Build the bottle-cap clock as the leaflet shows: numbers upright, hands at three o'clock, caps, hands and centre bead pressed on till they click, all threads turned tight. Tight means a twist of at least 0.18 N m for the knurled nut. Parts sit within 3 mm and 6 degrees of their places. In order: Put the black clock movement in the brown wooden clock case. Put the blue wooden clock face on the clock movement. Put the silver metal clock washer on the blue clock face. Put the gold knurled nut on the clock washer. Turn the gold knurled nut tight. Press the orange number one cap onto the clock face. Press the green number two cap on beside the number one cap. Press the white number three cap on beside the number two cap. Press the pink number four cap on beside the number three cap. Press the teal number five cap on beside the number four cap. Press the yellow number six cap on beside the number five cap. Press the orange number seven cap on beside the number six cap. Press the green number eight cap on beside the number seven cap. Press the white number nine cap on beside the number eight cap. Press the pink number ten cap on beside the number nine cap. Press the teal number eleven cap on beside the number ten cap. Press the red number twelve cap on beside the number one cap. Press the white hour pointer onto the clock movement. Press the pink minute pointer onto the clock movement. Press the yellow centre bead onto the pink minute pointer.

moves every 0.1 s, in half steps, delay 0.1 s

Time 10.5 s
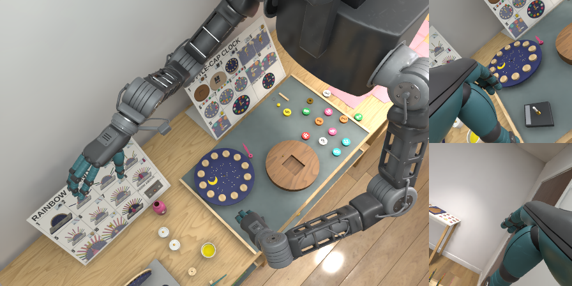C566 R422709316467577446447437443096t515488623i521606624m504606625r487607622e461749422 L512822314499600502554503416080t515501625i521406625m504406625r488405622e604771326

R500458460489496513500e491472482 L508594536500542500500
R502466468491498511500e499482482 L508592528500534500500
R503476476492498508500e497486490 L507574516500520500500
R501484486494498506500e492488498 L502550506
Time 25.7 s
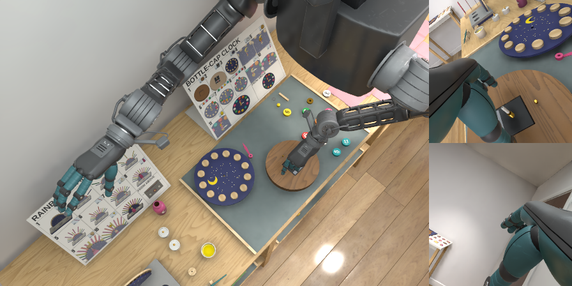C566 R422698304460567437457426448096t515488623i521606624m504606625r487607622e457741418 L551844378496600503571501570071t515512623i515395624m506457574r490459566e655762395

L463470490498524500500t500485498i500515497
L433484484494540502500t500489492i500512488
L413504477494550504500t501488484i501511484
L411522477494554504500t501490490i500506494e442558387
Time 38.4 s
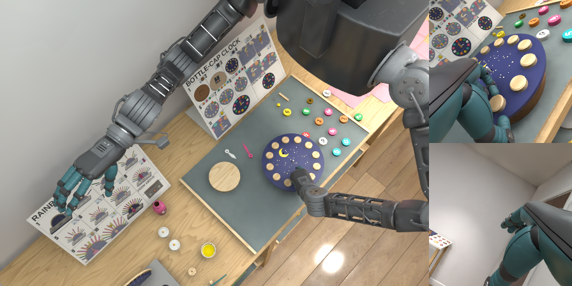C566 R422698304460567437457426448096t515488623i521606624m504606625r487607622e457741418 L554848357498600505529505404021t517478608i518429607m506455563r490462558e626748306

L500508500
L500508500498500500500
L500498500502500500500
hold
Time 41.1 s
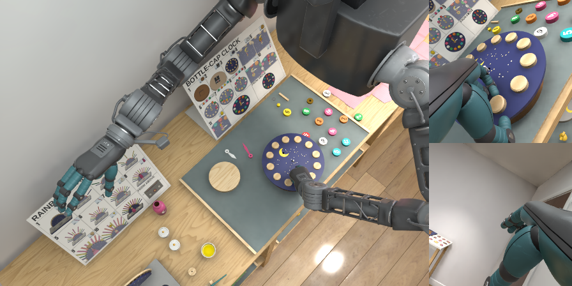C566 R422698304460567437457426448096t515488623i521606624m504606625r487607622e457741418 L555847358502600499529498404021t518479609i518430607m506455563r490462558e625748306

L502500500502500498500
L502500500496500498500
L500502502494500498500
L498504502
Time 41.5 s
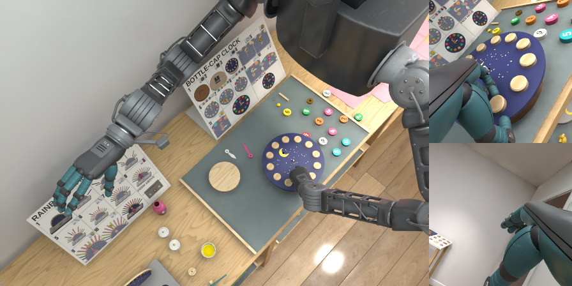C566 R422698304460567437457426448096t515488623i521606624m504606625r487607622e457741418 L555848358503600499528498404021t518479609i518430607m506455563r490462558e624748306

L498506500496500498500
L500508500
L498498500500500500500
hold
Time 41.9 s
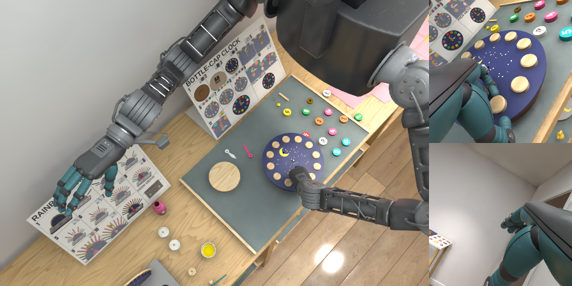C566 R422698304460567437457426448096t515488623i521606624m504606625r487607622e457741418 L555848358504600497528496404021t518479609i518430606m506455563r490462558e624749306

hold
hold
hold
hold
L498500500498500498500
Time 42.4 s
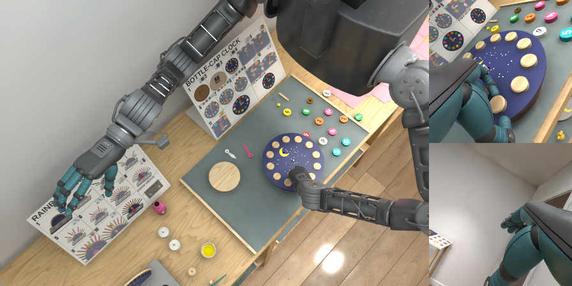C566 R422698304460567437457426448096t515488623i521606624m504606625r487607622e457741418 L555848358503600497528497404021t518479609i518430607m506455563r490462558e624748306

L500498500500500494500
L502498500502500494500
L502498502500498496500
L502500502496498498500
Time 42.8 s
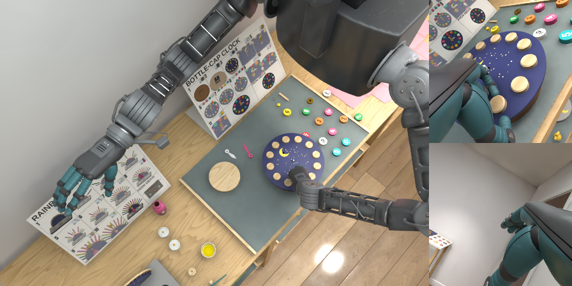C566 R422698304460567437457426448096t515488623i521606624m504606625r487607622e457741418 L555847358507600497528495404021t518479609i518430607m506455563r490462558e623749306

L500502502494500498500
L498504500
L500508498496502498500
L500498502500500500500
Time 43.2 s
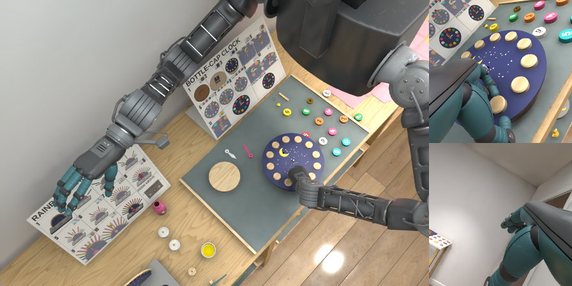C566 R422698304460567437457426448096t515488623i521606624m504606625r487607622e457741418 L555847358507600495528493404021t518479609i518430606m506455563r490462558e622749306

hold
Li502515494
hold
hold
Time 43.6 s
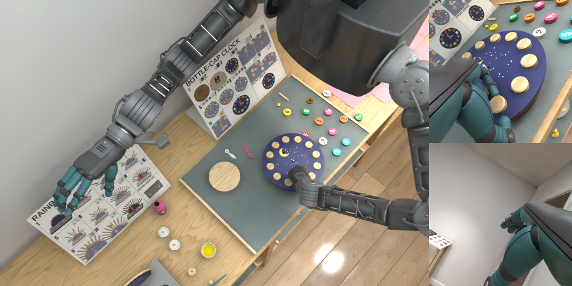C566 R422698304460567437457426448096t515488623i521606624m504606625r487607622e457741418 L555847358507600495528493404021t518479609i518430607m506455563r490462558e623749306

Li502516493
L500502502
L500502500504500498500
hold
L500502500500502498500
L500502502496502498500
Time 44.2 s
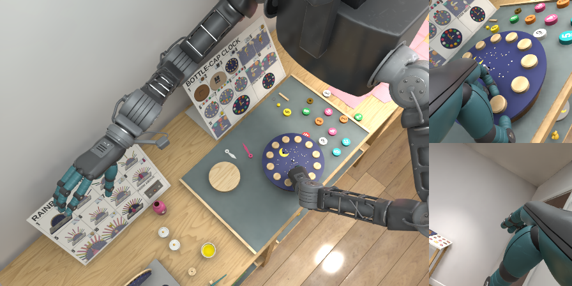C566 R422698304460567437457426448096t515488623i521606624m504606625r487607622e457741418 L555847358508600497528495404021t518478609i519430607m506455563r490462558e622749306

L500504500496502498500
L500506500496500498500
L502508500496500498500
L500498500500500500500
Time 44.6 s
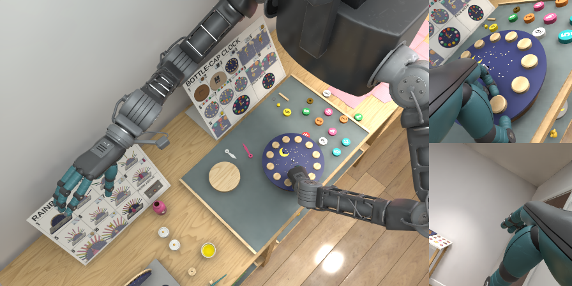C566 R422698304460567437457426448096t515488623i521606624m504606625r487607622e457741418 L554848358509599495528492404021t518479609i519430606m506455563r490462558e621749306

Li501513496
hold
hold
hold
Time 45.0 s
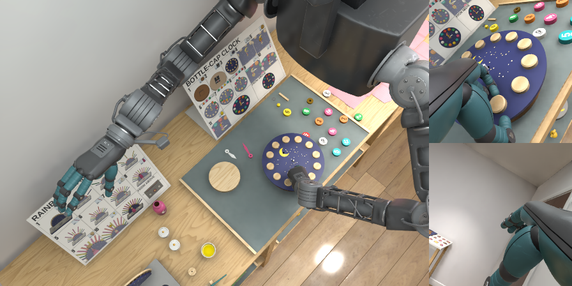C566 R422698304460567437457426448096t515488623i521606624m504606625r487607622e457741418 L555847358509599495528493404021t518478609i519430606m506455563r490462558e622749306

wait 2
L500502500502498498500
L502502500
L500500500500500498500
L500500500496500498500
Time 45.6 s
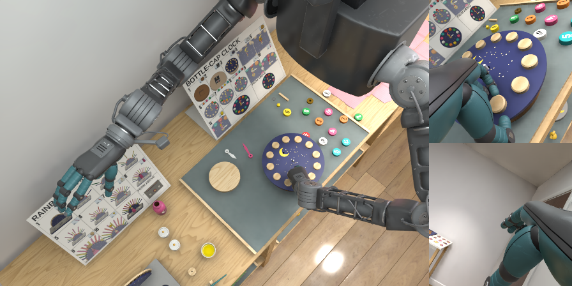C566 R422698304460567437457426448096t515488623i521606624m504606625r487607622e457741418 L555847358510599496529494404021t518478609i519429607m506455563r490462558e622749306

L500504500494500498500
L502506500
L502508500496502498500
L502510502
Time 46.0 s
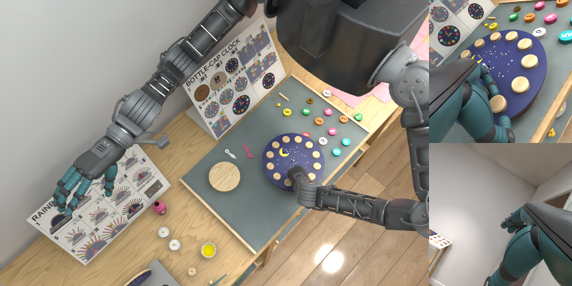C566 R422698304460567437457426448096t515488623i521606624m504606625r487607622e457741418 L555848358511599494528492404021t518478609i519429606m506455563r490462558e621749306

L500498500502500500500
Li501510497
Li501511497
L498502502498500500500i501512496
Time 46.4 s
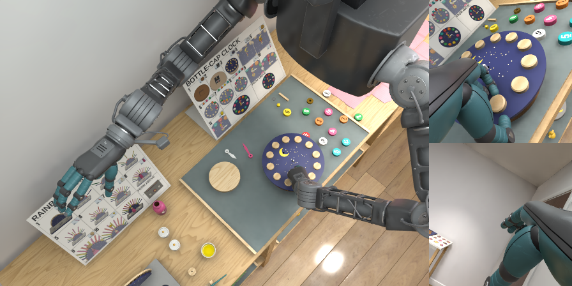C566 R422698304460567437457426448096t515488623i521606624m504606625r487607622e457741418 L555847358511599496528493404020t518477609i518428606m506455563r490462558e621749306

hold
hold
L498502502500500500500
L498502500506498500500
L496502498508498500500
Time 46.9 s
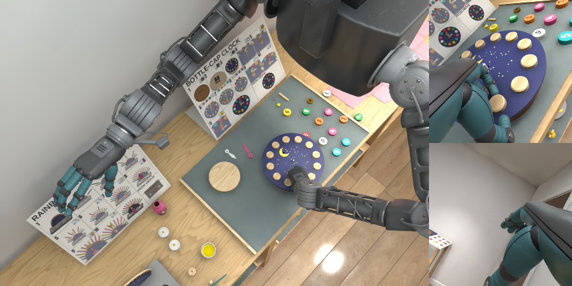C566 R422698304460567437457426448096t515488623i521606624m504606625r487607622e457741418 L555847358511599497528494404020t517477608i518428607m506455563r490462558e622749306

hold
L496500500498500498500
L498502502494500498500
L498504502494500498500
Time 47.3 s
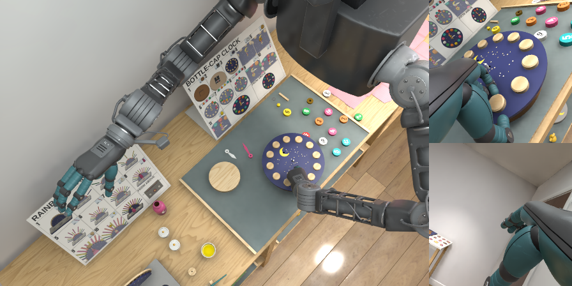C566 R422698304460567437457426448096t515488623i521606624m504606625r487607622e457741418 L554847357511599498529495404020t517477608i518428607m506455563r490462558e621749306

L500508504
L498508502496500498500i501510496
L498508500
L500508500
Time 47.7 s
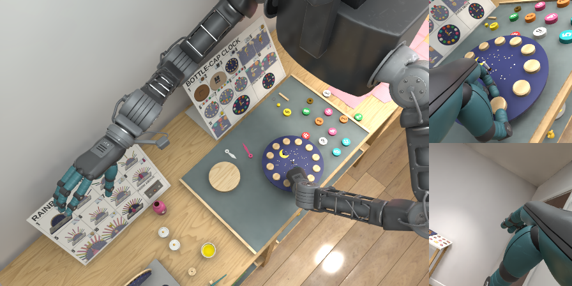C566 R422698304460567437457426448096t515488623i521606624m504606625r487607622e457741418 L554849358512599495528492404010t518469605i518431606m506455563r490462558e620750306

L502508500498496500500
L504506502
L502504502498500500500
L498504500500504500500
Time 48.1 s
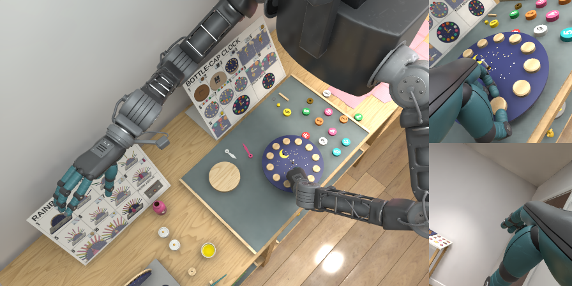C566 R422698304460567437457426448096t515488623i521606624m504606625r487607622e457741418 L554850358512599495530492405011t518469606i518431606m506455563r490462558e620751307

L494506498500508500500
L494506498
L498504500498500500500
L500500500500500500500
